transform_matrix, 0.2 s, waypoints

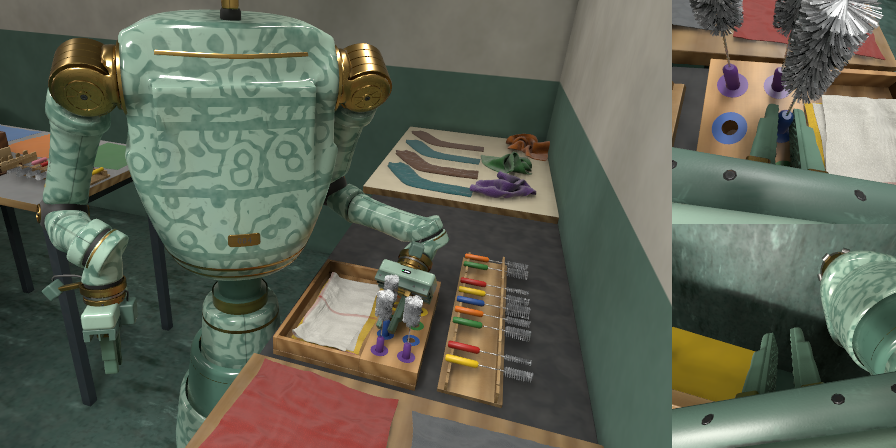R 247 -238 46, 13 -1 -99, -99 9 -13, 15. L 267 253 64, 56 -58 -59, -72 -70 0, 13. Base. Camera 987 -77 646, -86 26 -43, 27 96 5
right matrix: -0.088 -0.987 0.133 0.247 -0.996 0.087 -0.014 -0.238 0.003 -0.133 -0.991 0.046; gripper: 0.015
left matrix: 0.411 -0.716 0.565 0.267 -0.421 -0.699 -0.578 0.253 0.808 0.000 -0.589 0.064; gripper: 0.013
base: 0.000 0.000 0.000

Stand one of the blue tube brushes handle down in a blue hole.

right matrix: -0.088 -0.987 0.133 0.247 -0.996 0.087 -0.015 -0.237 0.003 -0.133 -0.991 0.046
left matrix: 0.413 -0.716 0.563 0.267 -0.424 -0.698 -0.577 0.253 0.806 -0.001 -0.591 0.063; gripper: 0.009
